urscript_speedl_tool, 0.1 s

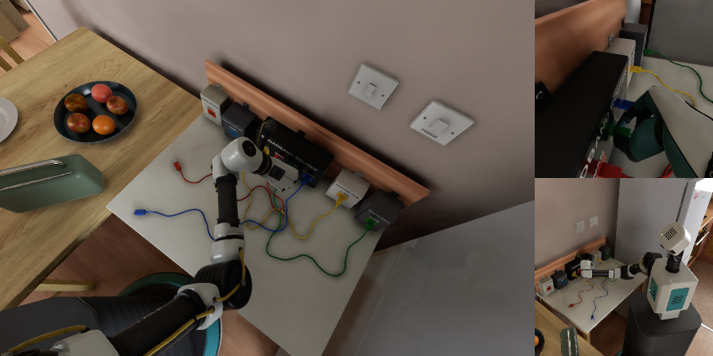R 128 728 356, 34 83 45, 80 0 -61, 4, tips 14 31 123, 17 56 126, 6 45 63, -10 43 56, -21 42 51. Base. Camera 787, 6 91 41, 100 -7 0

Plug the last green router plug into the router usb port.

speedl(in_tool([0.006, -0.002, -0.006, 0.00, 0.00, 0.00]), a=5)
rq_move(242)
set_thumb([0.000, -0.032, 0.001])
set_index([-0.004, 0.022, -0.009])
set_middle([0.000, 0.000, 0.000])
set_ring([0.000, 0.000, 0.000])
set_little([0.000, 0.000, 0.000])
set_base([0.000, 0.000, 0.00])
